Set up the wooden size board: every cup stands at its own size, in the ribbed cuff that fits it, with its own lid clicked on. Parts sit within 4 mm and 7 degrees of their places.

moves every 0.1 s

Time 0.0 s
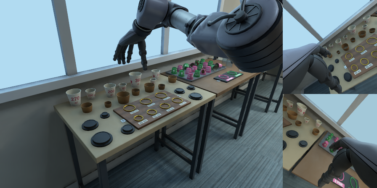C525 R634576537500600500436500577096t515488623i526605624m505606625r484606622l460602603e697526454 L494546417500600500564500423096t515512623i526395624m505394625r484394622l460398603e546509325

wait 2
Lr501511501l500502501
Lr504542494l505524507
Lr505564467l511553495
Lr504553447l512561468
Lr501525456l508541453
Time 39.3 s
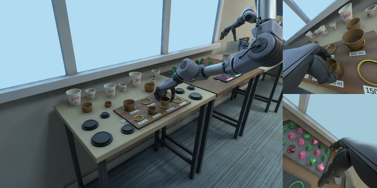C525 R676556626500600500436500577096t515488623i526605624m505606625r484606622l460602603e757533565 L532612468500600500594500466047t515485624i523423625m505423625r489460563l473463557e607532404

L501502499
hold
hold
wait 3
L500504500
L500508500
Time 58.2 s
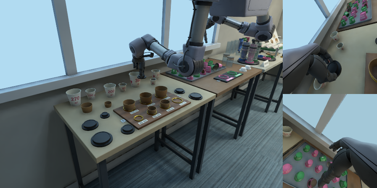C525 R613556607500600500436500577096t515488623i526605624m505606625r484606622l460602603e694533546 L499594520500600500496500400039t515482624i523429625m505427625r488458556l472461551e554556443

L477501504500481501500
L479502503500481501500
L479502504500482500500
L479502504500482500500
L477503504500481501500
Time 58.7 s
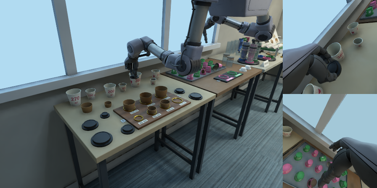C525 R612556607500600500436500577096t515488623i526605624m505606625r484606622l460602603e694533546 L487595523501600500530500405039t515482624i523429625m505427625r488458556l472461551e552556446

L479504503500481501500
L479504503500481500500
L479505504500481500500
L478506504500481501500
L479507504499481501500
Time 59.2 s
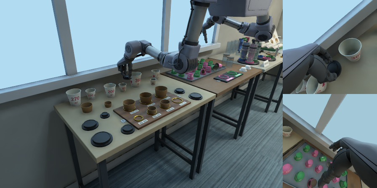C525 R612556607500600500436500577096t515488623i526605624m505606625r484606622l460602603e694533546 L475597525500600501561500421039t515482624i523429625m505427625r488458556l472461551e550555452

L481508503499482500500
L483508503500484500500
L486509502500486501500
L490510501500490501500
L494510501500494501500
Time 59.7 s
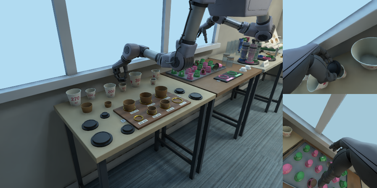C525 R613556607500600500436500577096t515488623i526605624m505606625r484606622l460602603e694533546 L467602526500600500580500441039t515482624i523429625m505427625r488458556l472461551e547554458

L497506500
hold
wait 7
L500500501
L501500501
hold
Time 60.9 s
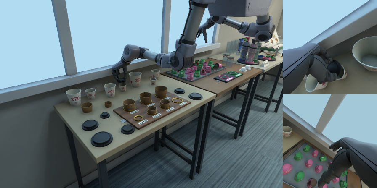C525 R612556607500600500436500577096t515488623i526605624m505606625r484606622l460602603e694533546 L466604526499600500582501442039t515482624i523429625m505427625r488458556l472461551e547554458

hold
hold
L503507500
L506513500
L505512500
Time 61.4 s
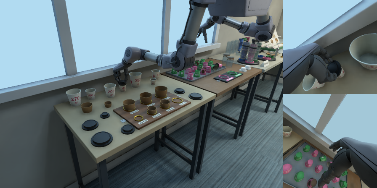C525 R613556607500600500436500577096t515488623i526605624m505606625r484606622l460602603e694533546 L468607526500600500582500442039t515482624i523429625m505427625r488458556l472461551e548554458

L502507500
L500504500
L500506500
L502510498
L504514496
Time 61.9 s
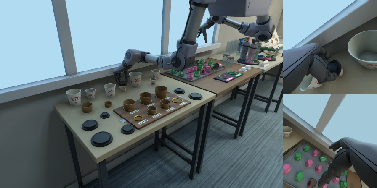C525 R612556607500600500436500577096t515488623i526605624m505606625r484606622l460602603e694533546 L468610526499600501582502442035t515480624i523430625m505430624r488458556l472461551e548554458

L506518495
L508521493
L509522493
L508520493
L505511496
